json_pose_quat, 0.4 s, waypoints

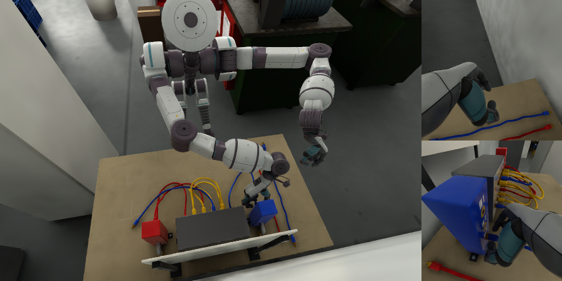R 839 204 68, 48 9 -87, -6 -99 -13, 17, tips 24 32 133, 26 84 135, 9 54 90. L 733 474 200, 48 -36 -80, 0 -91 41, 16, tips 24 -33 133, 26 -84 135, 9 -54 92. Base. Camera 1073 -98 1069, -54 13 -83, 19 98 3
{"right": {"position": [0.839, 0.204, 0.068], "rotation": [0.056, -0.967, 0.044, -0.245], "gripper": 0.017, "thumb": [0.024, 0.032, 0.133], "index": [0.026, 0.084, 0.135], "middle": [0.009, 0.054, 0.090]}, "left": {"position": [0.733, 0.474, 0.200], "rotation": [0.205, 0.947, 0.053, 0.243], "gripper": 0.016, "thumb": [0.024, -0.033, 0.133], "index": [0.026, -0.084, 0.135], "middle": [0.009, -0.054, 0.092]}, "base": [0.000, 0.000, 0.000]}

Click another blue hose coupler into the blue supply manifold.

{"right": {"position": [0.837, 0.203, 0.071], "middle": [0.008, 0.055, 0.093]}, "left": {"index": [0.026, -0.083, 0.135]}}
